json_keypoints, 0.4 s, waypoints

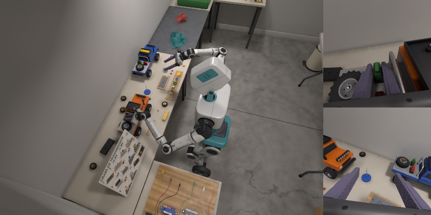R 518 -325 1123, 81 26 -53, 31 -95 0, 90. L 718 202 949, 82 -1 -57, -2 -100 0, 23. Base. Camera 45 903 2441, 23 -50 -84, -95 -32 -7
{"right": {"points": [421.1, -356.4, 1185.8, 501.2, -272.7, 1122.4, 535.1, -377.5, 1122.6]}, "left": {"points": [620.1, 203.2, 1017.7, 718.0, 180.1, 948.7, 718.6, 223.4, 948.8]}, "base": [0.0, 0.0, 0.000]}

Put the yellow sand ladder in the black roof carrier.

{"left": {"points": [611.4, 201.1, 1086.5, 708.6, 174.8, 1017.7, 710.7, 218.1, 1017.7]}}
